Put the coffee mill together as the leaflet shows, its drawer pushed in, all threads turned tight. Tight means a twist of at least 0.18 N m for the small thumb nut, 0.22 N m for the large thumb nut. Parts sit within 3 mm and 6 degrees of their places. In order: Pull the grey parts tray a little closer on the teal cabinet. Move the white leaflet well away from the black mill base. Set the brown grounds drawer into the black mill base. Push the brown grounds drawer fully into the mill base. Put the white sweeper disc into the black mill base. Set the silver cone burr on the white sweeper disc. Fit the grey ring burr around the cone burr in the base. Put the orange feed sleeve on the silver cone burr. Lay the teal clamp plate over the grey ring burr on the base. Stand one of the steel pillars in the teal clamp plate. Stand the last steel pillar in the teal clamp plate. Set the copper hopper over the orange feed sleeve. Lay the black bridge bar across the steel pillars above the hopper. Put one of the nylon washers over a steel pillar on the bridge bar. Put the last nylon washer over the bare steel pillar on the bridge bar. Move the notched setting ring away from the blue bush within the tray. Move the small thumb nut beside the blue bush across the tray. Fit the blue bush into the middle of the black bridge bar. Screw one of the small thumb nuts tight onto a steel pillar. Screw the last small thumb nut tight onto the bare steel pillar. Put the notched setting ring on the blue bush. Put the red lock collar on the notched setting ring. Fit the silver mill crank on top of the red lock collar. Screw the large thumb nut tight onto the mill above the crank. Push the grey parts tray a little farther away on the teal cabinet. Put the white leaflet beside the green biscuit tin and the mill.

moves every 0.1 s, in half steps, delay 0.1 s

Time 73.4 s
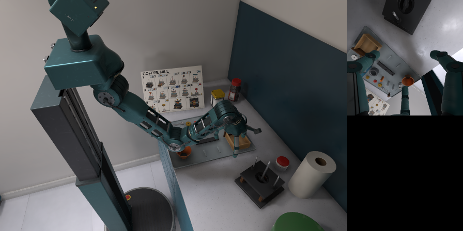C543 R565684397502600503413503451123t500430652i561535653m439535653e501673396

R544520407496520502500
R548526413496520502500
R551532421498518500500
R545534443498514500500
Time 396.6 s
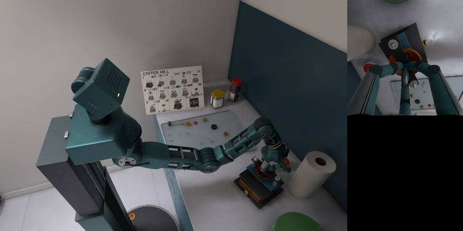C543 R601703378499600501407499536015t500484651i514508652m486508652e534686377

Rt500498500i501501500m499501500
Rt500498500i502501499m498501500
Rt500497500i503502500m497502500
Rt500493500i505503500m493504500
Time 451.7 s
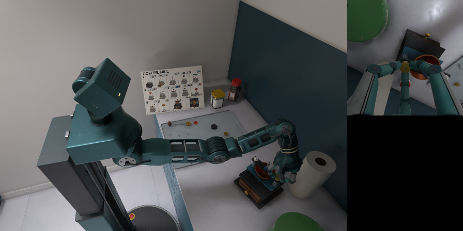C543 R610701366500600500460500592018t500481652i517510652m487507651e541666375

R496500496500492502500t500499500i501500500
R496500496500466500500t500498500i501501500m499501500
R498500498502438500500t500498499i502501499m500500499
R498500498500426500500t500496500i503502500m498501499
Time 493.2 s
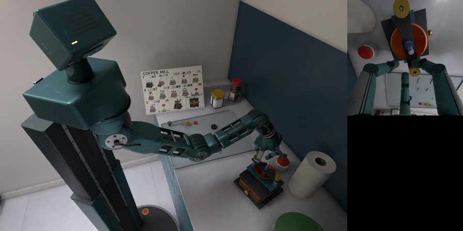C543 R599701391500600500402500520030t500475652i523513653m483510651e521663376

R479500523i497498499
R483500525i494497499m498501501
R490502525i492495498
R494502520i490494497
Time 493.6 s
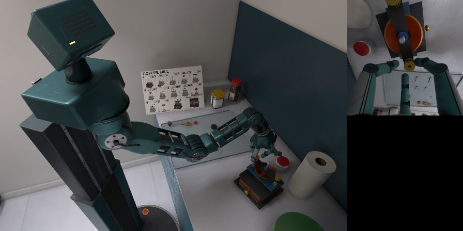C543 R594701394500600500402500520037t500475652i528516654m479512652e519665377

R480502506i489494497
R466500491i489494497
R476500484i495497498
R495498484i502501500
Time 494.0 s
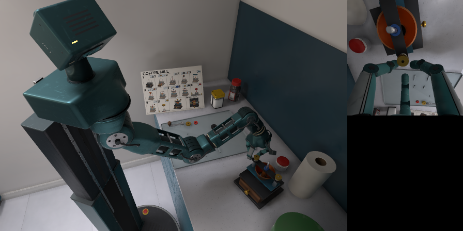C543 R590701395500600500402500519031t500474653i517510651m479512653e515669378

R502500485i504502501
R500500486t500503499
Rt500504499
hold
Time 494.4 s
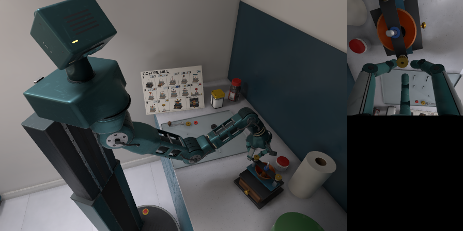C543 R590701394500600501402500519033t500473653i520512652m479512653e515669377

Rt500505499
Rt500506498
hold
R495502489t500506498
R496502482t500507498
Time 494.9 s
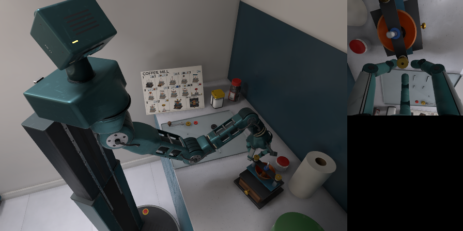C543 R591701394500600501402500519033t500473653i521512652m479512653e515669377

R493500474
R487500472t500508497
R482502476
R479500482t500510496
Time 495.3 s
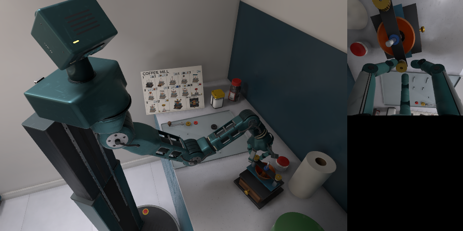C543 R591701390501600500402500519034t500472654i521512652m479512653e515670375

R486500485t500510496
R508500479t500509497
R525500480t500506498
R525500491t500498501
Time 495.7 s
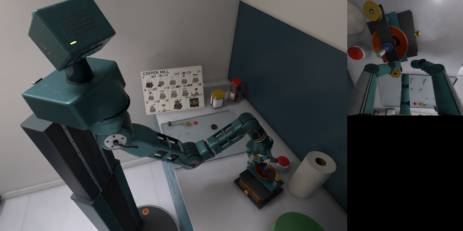C543 R589701386500600500402500520028t500481650i521512652m479512653e515671373

R518500505t500494502
R521500511m502499499
R528502511m504498498
R530502507t500498501
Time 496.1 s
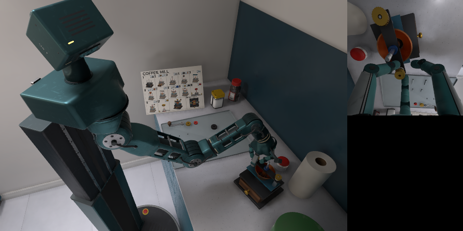C543 R592701386499600500402499519034t500477652i521512652m474515654e517668373

R528500499m508495497
R521500492m510494497
R517498497m510494497
R513498520m511494496
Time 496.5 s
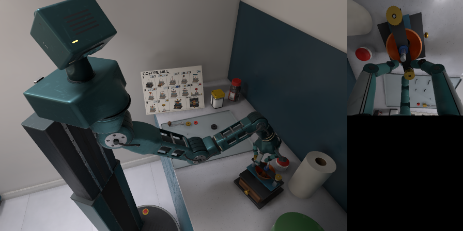C543 R598701387499600500402499519036t500475652i521512652m473515654e520665374

R507498533m510494496
R497500525m503498499
R487502513m497502502
R480502513i499499500m495503502
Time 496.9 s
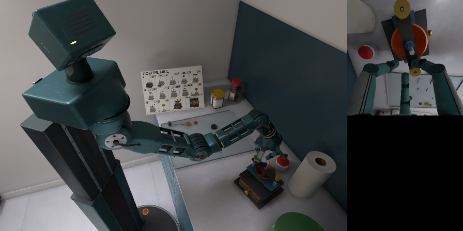C543 R599701391500600500402500520030t500475652i522513653m484509650e522662376

R476502518
R478500526
R485500528i495497498
R493502526i492496497
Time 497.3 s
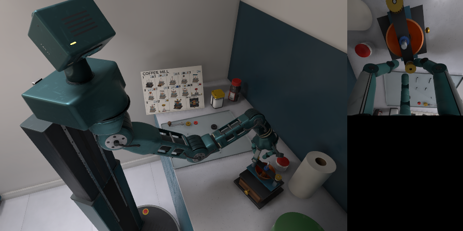C543 R595701393500600500402500520037t500475653i527516654m479512652e519665377

R491502515i491495497
R474500500i489494496
R468500487
R482500483i498499499
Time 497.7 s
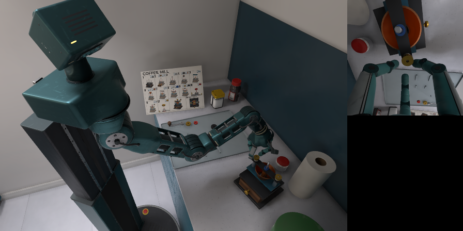C543 R592701396500600500402500520032t500475653i521512652m479512652e516667378

R497500480i502501501
R502502473t500503499i504502502
R499502468t500504499
R492500468
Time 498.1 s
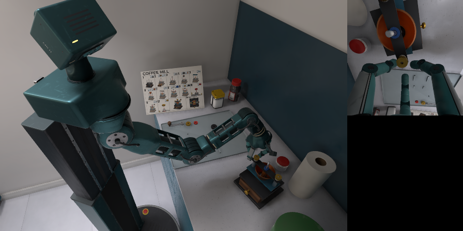C543 R590701394500600501402500519034t500471654i520511652m479512652e515669376

R484500475t500507498
R482500486t500508497
R488500489t500508497
R512500481t500507498
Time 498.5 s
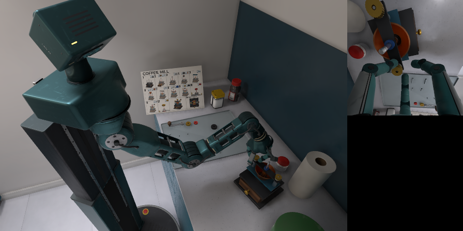C543 R589701388500600500402500520034t500473653i521512652m479512652e514671374

R527502479
R524500490t500499500
R518500505t500497501m501500500
R522500512t500496501
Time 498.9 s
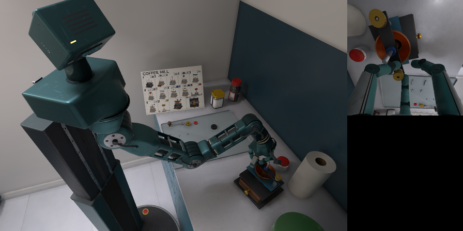C543 R591701385499600500402499519032t500479651i521512652m476514653e516669372

R528500511m504498499
R529502505m506496499
R526500500m508495498
R513500494m510494497
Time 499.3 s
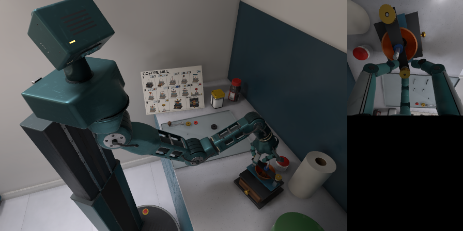C543 R595701388499600500402499519037t500476652i521512652m473516654e519666373

Rm510494497
Rm511494497
Rm512493496
R503500493m513493495
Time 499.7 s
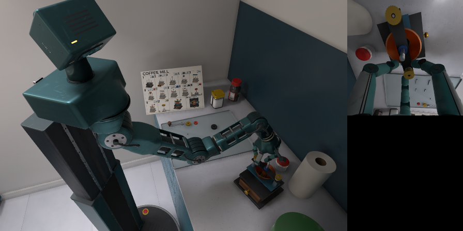C543 R597701388500600501402500520036t500475652i521512652m473515654e520665374

R510500489m513492495
R513498494m513492495
R512498516m513492495
R507498531
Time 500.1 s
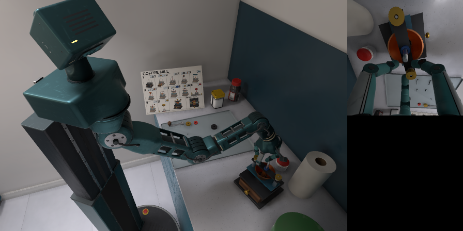C543 R598701388500600501402500520033t500475652i521512652m477513653e521664374

R496498524m503498498
R484500512m494503502
R480502513m492505503
R478502518i498499499m492504503
